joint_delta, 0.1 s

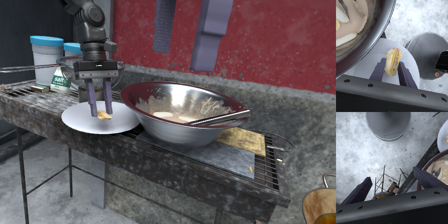R joints -57 21 -34 91 -7 80 25, 459 -55 1153, 0 0 -100, 0 100 0, 110. L joints 48 12 24 125 -6 38 84, 409 286 921, 11 -31 -94, -96 -26 -2, 33. Torso joints 595. Camera 337 -301 1179, 41 83 -38, 91 -38 14

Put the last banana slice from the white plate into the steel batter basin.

L478420512502518570518499
